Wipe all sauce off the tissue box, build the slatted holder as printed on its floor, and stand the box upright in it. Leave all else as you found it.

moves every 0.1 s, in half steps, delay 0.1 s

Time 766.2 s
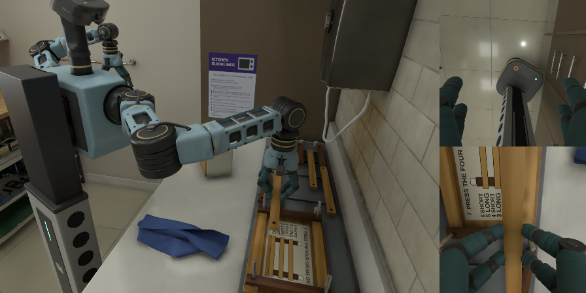C526 R539614407500600500402500522015t519485630i519516630m481516630r481485630e470570382 L386587571500600500599500483112t519566631i519434631m481434631r481566631e314557574

R435504393e418508478
R443506414
R456506436
R472506463
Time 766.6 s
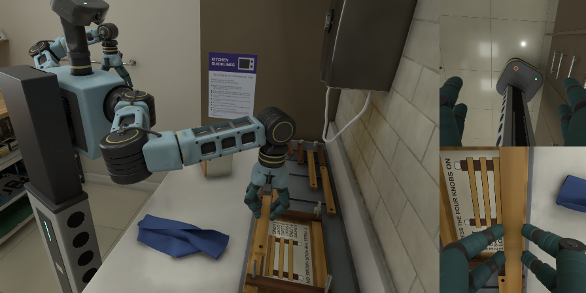C526 R530615390500600500402500522015t519485630i519516630m481516630r481485630e456571378 L385587571500600500599500483112t519566631i519434631m481434631r481566631e314557574

hold
hold
hold
hold
hold
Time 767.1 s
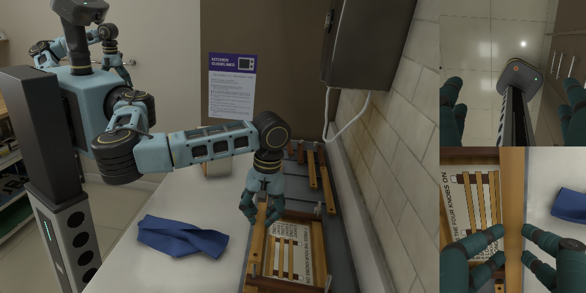C526 R528615387500600500402500522015t519485630i519516630m481516630r481485630e453571377 L386587571500600500599500483112t519566631i519434631m481434631r481566631e314557574

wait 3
R500500500
R500504502
R502508502500502500500
R500510502
R500510500
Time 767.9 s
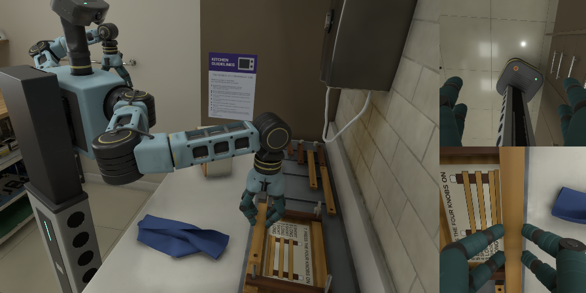C526 R528616387500600500402500522015t519485630i519516630m481516630r481485630e453571377 L386587571500600500599500483112t519566631i519434631m481434631r481566631e314557574

R498510500
R498510498
R498512500
hold
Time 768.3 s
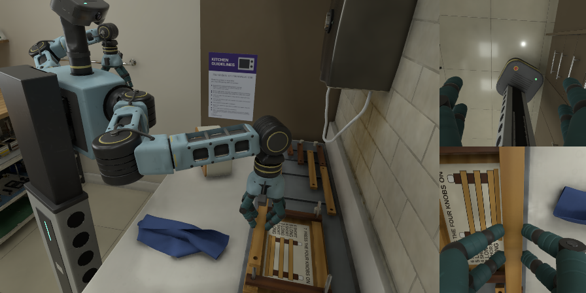C526 R528618387500600500403500522015t519485630i519516630m481516630r481485630e453571377 L386587571500600500599500483112t519566631i519434631m481434631r481566631e314557574

R498506500
hold
hold
hold
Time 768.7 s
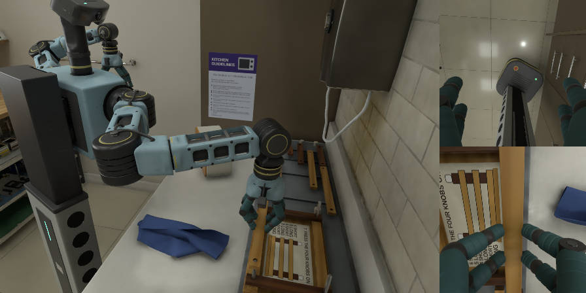C526 R528619387500600500403500522015t519485630i519516630m481516630r481485630e453572377 L386587571500600500599500483112t519566631i519434631m481434631r481566631e314557574

R498514500
R498530500
R498542498
R498544498e498518500
R498540498
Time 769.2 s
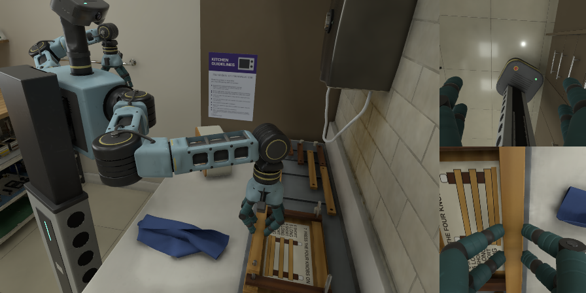C526 R528623387500600500403500522015t519485630i519516630m481516630r481485630e452572377 L385587571500600500599500483112t519566631i519434631m481434631r481566631e314557574

R498532500502498498500t500515494i500474487m500475488r500525488
R498520500t500505498i500491497m500491497r500509497
Rt500499500i500501500m500501500r500499500
R498502500500500500500t500497500i500503500m500503500r500497500
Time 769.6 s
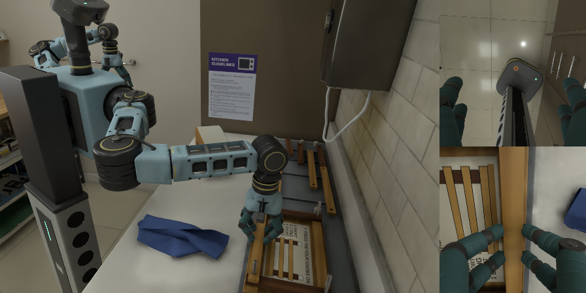C526 R528629387500600500402500522016t519484630i519517631m481517630r481484630e452575377 L386587571500600500599500483112t519566631i519434631m481434631r481566631e314557574

hold
hold
R498494500
R498474500t500499500i500501500r500498500
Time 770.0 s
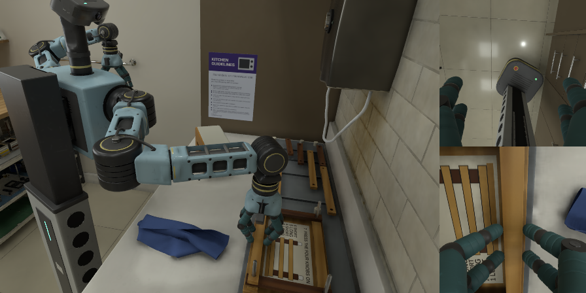C526 R528629387500600500402500522022t519481630i519519631m481520630r481481630e452575377 L386587571500600500599500483112t519566631i519434631m481434631r481566631e314557574

R498448502t500498500i500502500m500501500
R503424514t500498501m500502501r500498501
R510410529t500498501i500502500r500498500e523482503
R521420559m500502501
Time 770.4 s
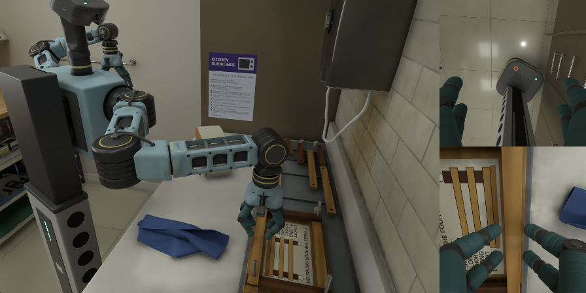C526 R528623387500600500402500522025t519480630i519521631m481520630r481480631e452573377 L386587571500600500599500483112t519566631i519434631m481434631r481566631e314557574

R533440587t500499500r500498500
R540466612
R545484626t500499500i500501500m500501500e580496522
R548494631e590500530
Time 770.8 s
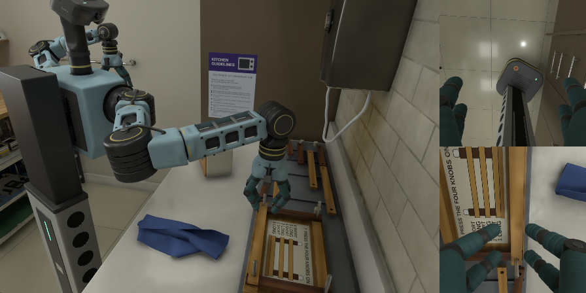C526 R533612399500600500402500522028t519478631i519522631m481522631r481478631e460570379 L385587571500600500599500483112t519566631i519434631m481434631r481566631e313557574

R548498633t500499500m500501500e591502536
R548498633r500499500e593498544
R546500631i500501500m500501500e592500550
R542506622
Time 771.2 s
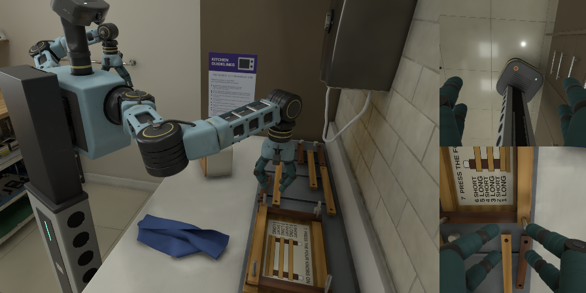C526 R541612420500600500402500522029t519477631i519523631m481523631r481477631e475570384 L386587572500600500599500483112t519566631i519434631m481434631r481566631e314558574

R537516607502498498500
R527534580
R518550556
R508558529
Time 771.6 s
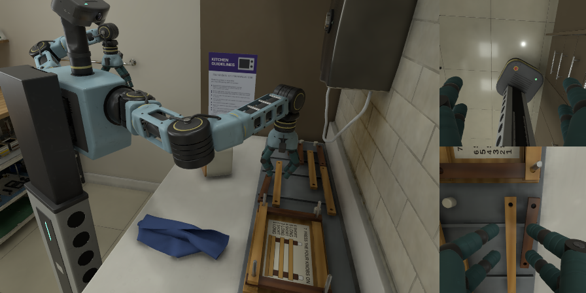C526 R547614438500600500402500521030t519477631i519523631m481523631r481477631e487570392 L386587572500600500599500483112t519566631i519434631m481434631r481566631e314558574

R503556514
R501538504
R498520500
hold
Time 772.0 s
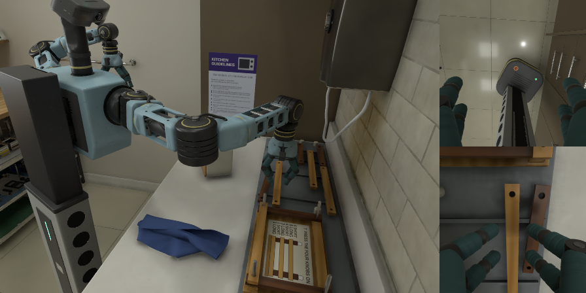C526 R549623442500600500402500521030t519477631i519524631m481523631r481477631e489570394 L386587572500600500599500483112t519566631i519434631m481434631r481566631e314558574

hold
hold
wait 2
R505506522
R510514547500502500500
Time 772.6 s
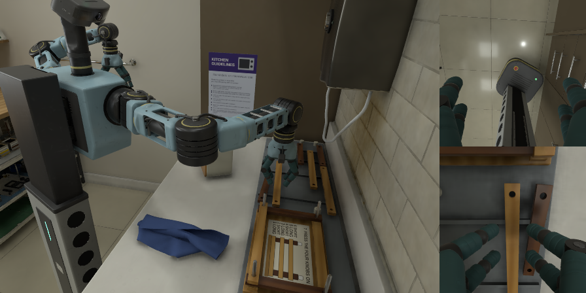C526 R549624442500600500402500521030t519477631i519524631m481523631r481477631e489570394 L386587572500600500599500483112t519566631i519434631m481434631r481566631e314558574

R515522570
R517526580
R515528570
R509526553
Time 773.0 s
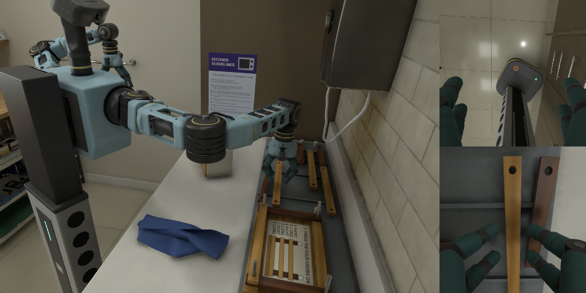C526 R551627451500600500402500522030t519477631i519524631m481523631r481477631e495571399 L386587572500600500599500483112t519566631i519434631m481434631r481566631e314558574

R505526532
R501528514
R505524505500500500500
R508518500
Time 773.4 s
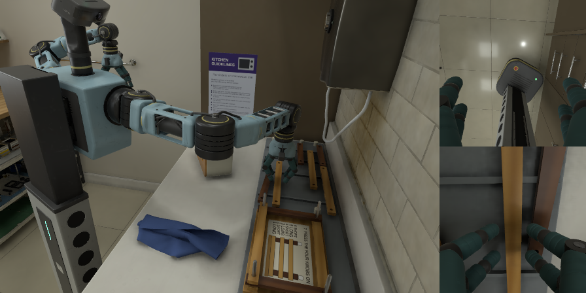C526 R553632458500600500402500522030t519477631i519524631m481523631r481477631e499572404 L386587572500600500599500483112t519566631i519434631m481434631r481566631e313558574

R512514498
R513512495
hold
hold
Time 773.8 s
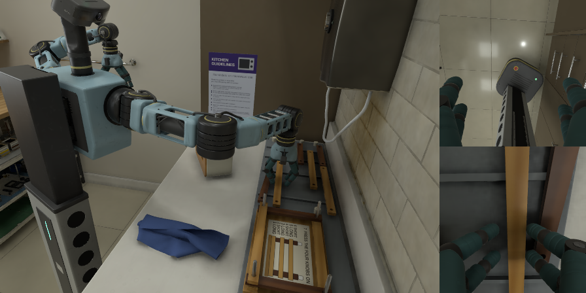C526 R555635458500600500402500522030t519477631i519524631m481524631r481477631e500572405 L386587572500600500599500483112t519566631i519434631m481434631r481566631e313558574

hold
Rt500504500i500496500m500495500r500504500
hold
Rt500504500i500496500m500495500r500504500
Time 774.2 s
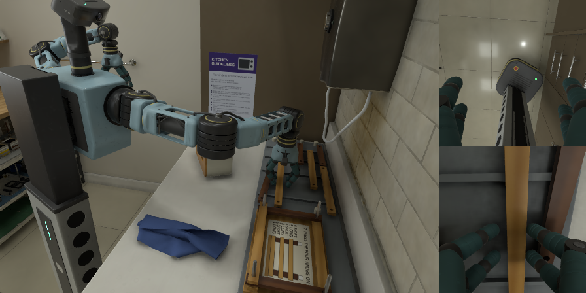C526 R555635458500600500402500522029t519478631i519523631m481523631r481477631e500572405 L386587572500600500599500483112t519566631i519434631m481434631r481566631e313558574

Rt500504500i500496500m500495500r500504500
Rt500504500i500496500r500504500
Rt500502499i500497499m500495498r500504499
Rt500510496i500483493m500482492r500517493
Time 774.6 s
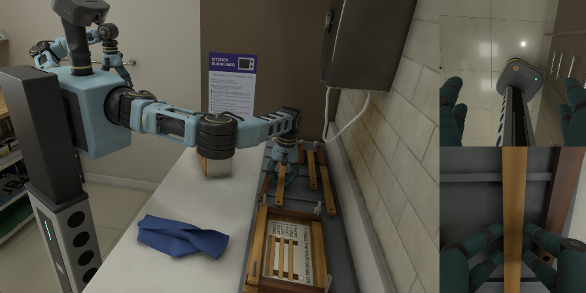C526 R555635458500600500402500522019t519483631i519519631m481518632r481482631e500572405 L386587572500600500599500483112t519566631i519434631m481434631r481566631e314558574

Rt500518491i500471485m500470484r500529485
Rt500520490i500469483m500469482r500531482
Rt500520490i500469482m500468481r500532481
Rt500521490i500468481m500467480r500533481
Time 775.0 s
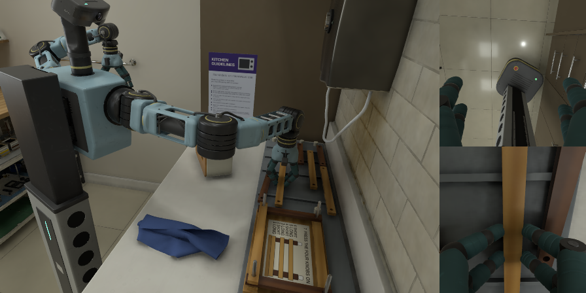C526 R555635458500600500402500522015t519485629i519516630m481516630r481484630e500572405 L386587572500600500599500483112t519566631i519434631m481434631r481566631e314558574

Ri500467481m500466480
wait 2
R505482483
R507466464
R505450434
R497442409
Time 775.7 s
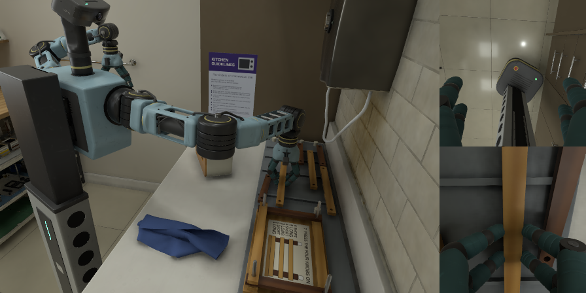C526 R556634456500600500402500522015t519485629i519516630m481515630r481484630e499572404 L386587572500600500599500483112t519566631i519434631m481434631r481566631e314558574

R493442387e454490446
R493446377e450496447
R497454370
R499460367
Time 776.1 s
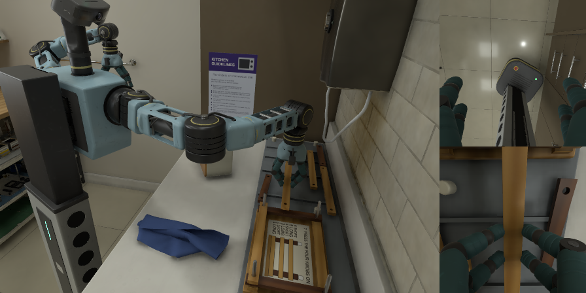C526 R556625440500600500402500522015t519485629i519516630m481515630r481484630e492570396 L386587571500600500599500483112t519566631i519434631m481434631r481566631e313558574

R502464365
R504468362
R508474361
R510478361
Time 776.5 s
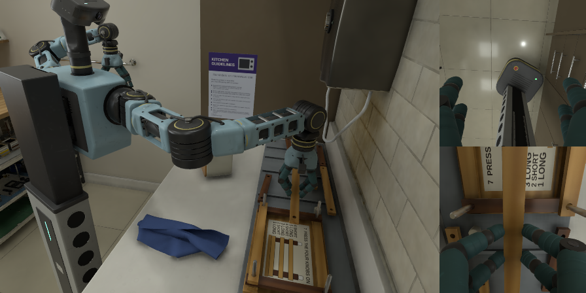C526 R557619418500600500402500522015t519485629i519516630m481515630r481484630e485570391 L386587572500600500599500483112t519566631i519434631m481434631r481566631e313558574

R512482363e491498494
R514484362e498504500
R514484372500498498500
R513486385
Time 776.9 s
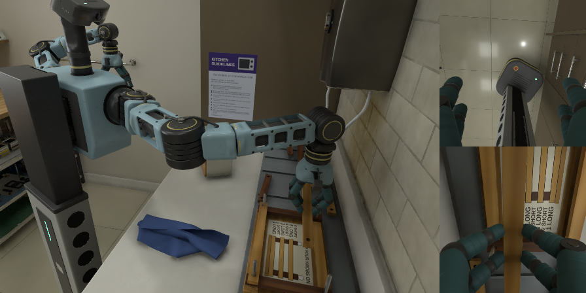C526 R559616396500600501402500522015t519485629i519516630m481515630r481484630e483569389 L386587572500600500599500483112t519566631i519434631m481434631r481566631e314558574

R517494415
R519502445
R517504474
R510504490
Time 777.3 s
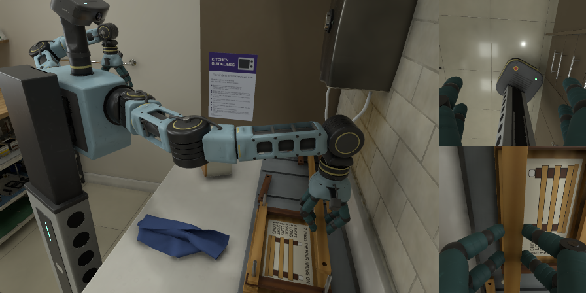C526 R562615380500600501402500521015t519485629i519516630m481515630r481484630e487569392 L386587571500600500599500483112t519566631i519434631m481434631r481566631e313558574

hold
hold
R498498498498500500500
hold
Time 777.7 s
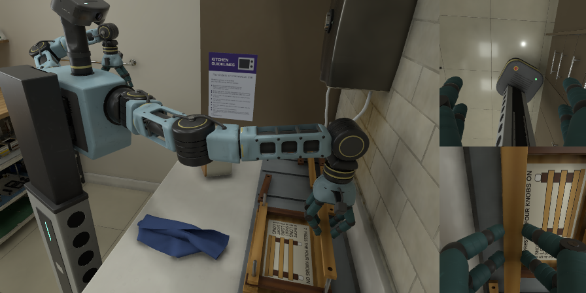C526 R563615379500600501402500521015t519485629i519516630m481515630r481484630e488569393 L386587572500600500599500483112t519566631i519434631m481434631r481566631e313558574

hold
hold
R496498501
R498502502498498500500
R498504502
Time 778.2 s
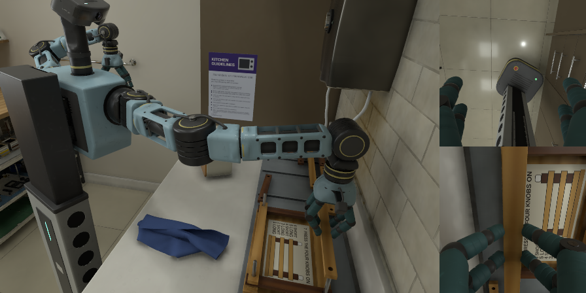C526 R563615379500600500402500521015t519485629i519516630m481515630r481484630e489569393 L386587571500600500599500483112t519566631i519434631m481434631r481566631e314558574

R500508502
R498508500
R498510500
R498510498
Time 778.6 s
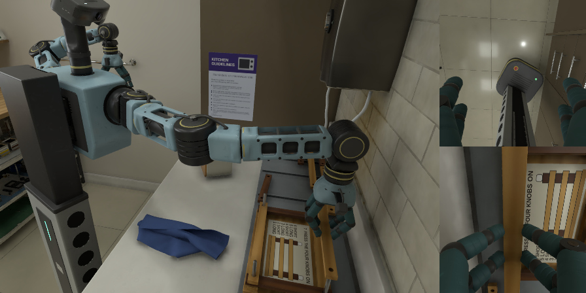C526 R564617379499600499402500520015t519485629i519516630m481515630r481484630e489569393 L386587572500600500599500483112t519566631i519434631m481434631r481566631e314558574

R498510498
R496508499
hold
hold
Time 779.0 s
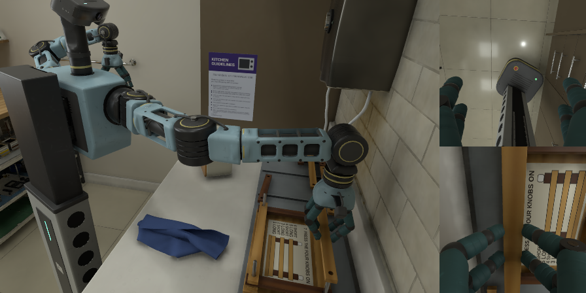C526 R564619379499600499402500520015t519485629i519516630m481515630r481484630e489569393 L386587571500600500599500483112t519566631i519434631m481434631r481566631e314558574

R498498500
Rt499520491i500467480m500466479
hold
R498500500
R496514501
R496530501
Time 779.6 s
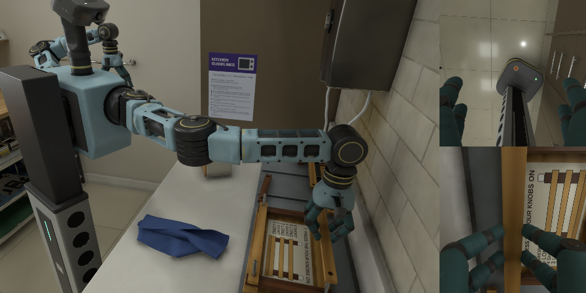C526 R564619379499600499402500520015t518485629i519516630m481515630r481484630e489569393 L386587572500600500599500483112t519566631i519434631m481434631r481566631e314558574

R496540501
R496544501500498500500
R496538501
R498532500t500515494i500474487m500473486r500526487
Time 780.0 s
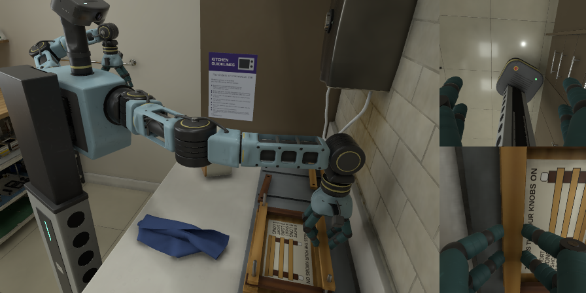C526 R564625379499600499402500520015t518485630i519516630m481515630r481484630e488570393 L386587571500600500599500483112t519566631i519434631m481434631r481566631e314558574

Rt500505499i500491497m500490497r500509497
R498508500t500499500i500501500m500501500r500499500
Rt500497500i500503500m500503500r500498500
hold
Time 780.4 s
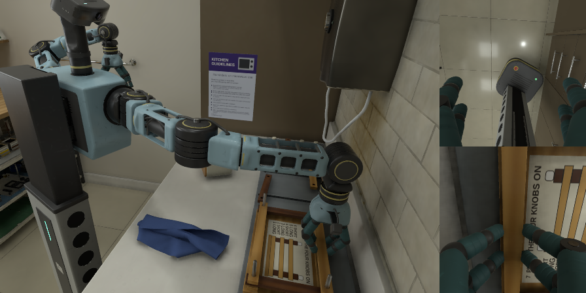C526 R564629379499600499402500519018t518483630i519518630m481517631r481482630e489571393 L386587571500600500599500483112t519566631i519434631m481434631r481566631e313558574

hold
R496494499
R496474501t500501500
R493452506i500499500
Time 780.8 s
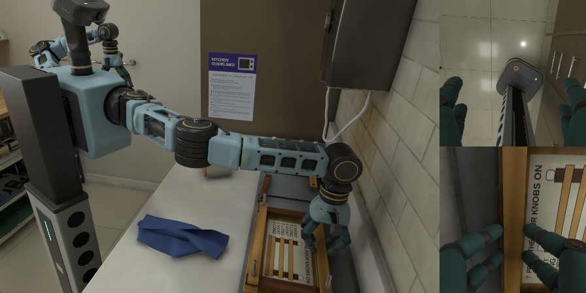C526 R564629379499600499402500519022t518481630i519520630m481519631r481481630e489571393 L386587572500600500599500483112t519566631i519434631m481434631r481566631e314558574

R485438528t500499500m500502500r500499500
R475438554500502500500t500497500i500501500m500503500r500498500e469494478
R464454583498504500500t500497501i500502501r500497501e462496473
R457472605498506500500t500497501i500503501e464498475
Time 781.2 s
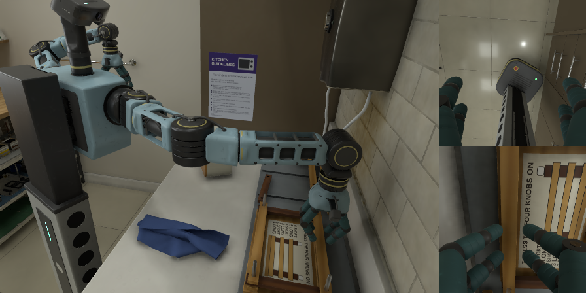C526 R562621383500600499402500519022t518481630i519519630m481520631r481480630e486569391 L386587571500600500599500483112t519566631i519434631m481434631r481566631e313558574

R451488619496506501500e467500478
R448496623i500502500m500501500r500498500e476498485
R445498626498504502500e486500491
R445498628498506502500t500499500m500501500e495502497
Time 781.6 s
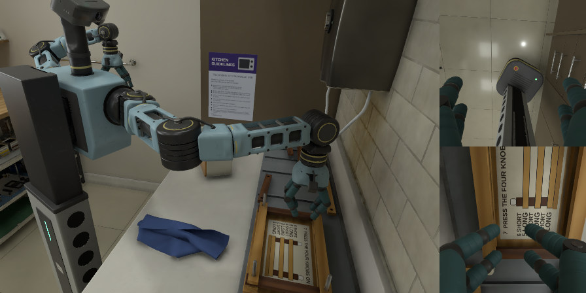C526 R556618400500600496403501522028t518478631i519522631m481522631r481478631e481569387 L386587572500600500599500483112t519566631i519434631m481434631r481566631e314558574

R445498628498506502500i500501500e502502502
R447500628498506502500e512500508
R447500626e521500514
R448502621498504502500m500501500e528504519
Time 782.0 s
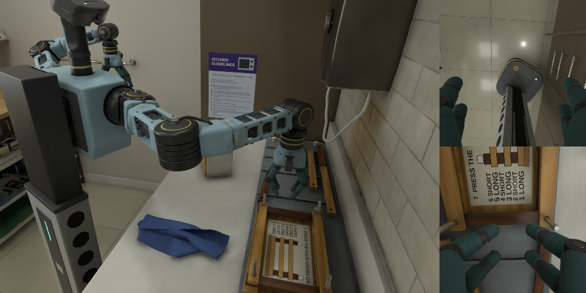C526 R547618420499600494403501525029t518477631i519523631m481523631r481477631e480569387 L386587572500600500599500483112t519566631i519434631m481434631r481566631e314558574

R453510608498504502500
R461520588
R474532561500504502500
R485538534
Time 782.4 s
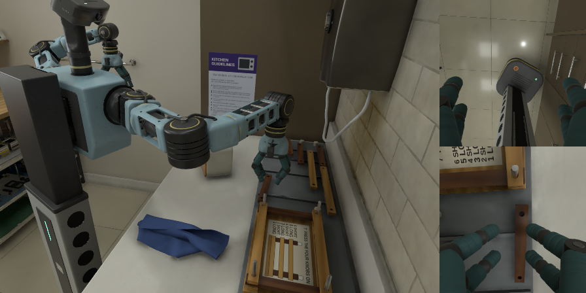C526 R540619438499600493404501527030t518477631i519523631m481523631r481477631e485569390 L386587572500600500599500483112t519566631i519434631m481434631r481566631e314558574

R491530514
hold
hold
hold
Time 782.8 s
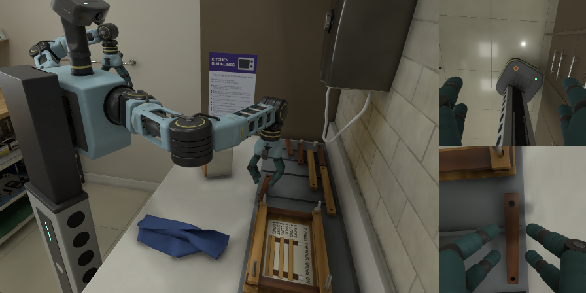C526 R538625443498600493404500528030t518477631i519523631m481523631r481477631e486569391 L386587572500600500599500483112t519566631i519434631m481434631r481566631e313558574

hold
R501518506
R504534511
R504544511
R504542507
